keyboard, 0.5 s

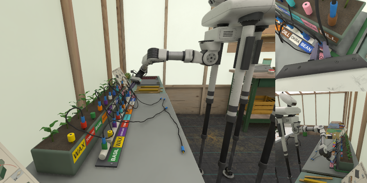R -76 325 1214, -57 69 -44, -62 -1 79, 13. Base. Camera 413, -1 28 96, 100 2 0

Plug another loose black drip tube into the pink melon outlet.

> a1 f14 i1 l1 x13
